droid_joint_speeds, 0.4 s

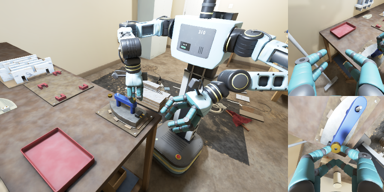R joints 87 13 -87 71 93 -89 -162, 514 -5 126, -8 9 -99, -77 -64 0, 18, tips 18 -17 130, 19 17 131, -19 5 126, -19 -5 126. L joints 70 74 -78 120 -122 35 -61, 561 206 179, 72 -40 -57, -49 -87 0, 44, tips 19 30 131, 19 -30 131, -19 -30 131, -19 30 131. Torso joints 695. Base. Camera 862 370 491, -60 -57 -57, -71 70 5

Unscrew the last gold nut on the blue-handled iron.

[-0.01, 0.00, 0.01, 0.00, -0.03, 0.04, 0.47, 0.79, 0.000, -0.068, 0.030, 0.000, 0.100, 0.057, 0.000, 0.060, 0.035, 0.000, -0.059, 0.035, 0.00, 0.00, 0.00, 0.00, 0.00, 0.00, 0.00, 0.61, 0.000, 0.000, 0.000, 0.000, 0.000, 0.000, 0.000, 0.000, 0.000, 0.000, 0.000, 0.000, 0.000, 0.000, 0.000, 0.000]
